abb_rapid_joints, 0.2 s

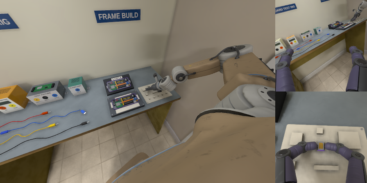R joints 95 74 -124 118 -27 -46 -143, 442 -451 834, 66 -18 -73, -26 -97 0, 15, tips 0 -16 130, 0 16 130. L joints 106 136 -114 94 -59 74 92, 171 483 980, 72 -70 -7, -69 -68 -25, 126, tips 0 75 146, 0 -74 147. Torso joints 460. Base. Head -37 45. Camera 86 -48 1331, 56 -42 -71, -60 -80 0
T_ROB_R: MoveAbsJ [94.9,74.3,-124.4,118.1,-27.3,-45.5,-142.9], vmax, fine, tool0;
T_ROB_R: g_MoveTo 15.3;
T_ROB_R: Set_thumb [0.0,-16.4,130.0];
T_ROB_R: Set_index [0.0,15.5,130.4];
T_ROB_L: MoveAbsJ [106.3,135.9,-114.3,93.9,-59.5,74.0,92.0], vmax, fine, tool0;
T_ROB_L: g_MoveTo 126.1;
T_ROB_L: Set_thumb [0.0,74.6,146.0];
T_ROB_L: Set_index [0.0,-74.1,146.5];
Set_torso [460.1];
Set_base [0.0,0.0,0.0];
Set_head [-37.1,45.5];

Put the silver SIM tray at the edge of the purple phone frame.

T_ROB_R: g_MoveTo 5.1;
T_ROB_R: Set_thumb [0.0,-10.4,130.0];
T_ROB_R: Set_index [0.0,10.5,130.4];
Set_base [0.1,0.0,0.0];
Set_head [-36.9,45.5];
